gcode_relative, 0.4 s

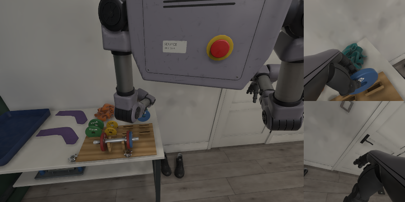R 530 -362 1147, 0 0 -100, 100 0 0, 96, tips 15 -12 123, 26 105 124, 5 106 125, -16 106 122, -40 102 103. L 426 336 964, -3 -1 -100, -89 -46 3, 9, tips 15 -34 124, 21 -58 125, 5 -58 126, -12 -57 121, -29 -53 110. Base. Camera -405 -18 1590, 82 28 -51, 31 -95 -2

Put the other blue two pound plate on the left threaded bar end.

T2 G91 G1 X-30.3 Y24.0 Z67.6 A0.1 B-0.3 C14.2 S0.0
T2 M100 (index) 0.1 1.3 0.2
